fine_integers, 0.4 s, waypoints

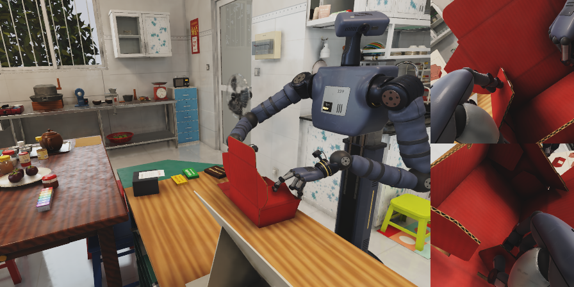R 516 -92 775, 19 0 -98, 7 100 2, 0, tips 22 39 106, 19 53 109, 6 46 61, -10 43 56, -22 42 50. L 435 98 835, 47 -19 -86, -85 17 -50, 96, tips 15 13 122, 24 -104 125, 7 -107 126, -10 -40 66, -21 -39 59. Base. Camera 1054 768 1299, -42 -86 -29, -89 45 -3
51569,-9186,77505,1083,29474,163,0,2248,3856,10576,1881,5268,10895,646,4600,6087,-999,4335,5563,-2156,4202,5036,43490,9768,83527,-17550,21876,-6682,9600,1491,1324,12232,2367,-10359,12499,659,-10660,12555,-961,-4038,6561,-2150,-3923,5915,0,0,0

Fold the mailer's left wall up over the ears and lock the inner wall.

51547,-9336,75850,1075,29720,72,0,2103,5936,9299,2459,3165,9167,644,4525,6277,-1040,4271,5564,-2144,4154,5106,46524,9393,83074,-17399,22094,-6444,9600,1488,1154,12320,2366,-9628,12663,653,-10684,12551,-962,-4038,6565,-2116,-3864,5849,-1,1,-3
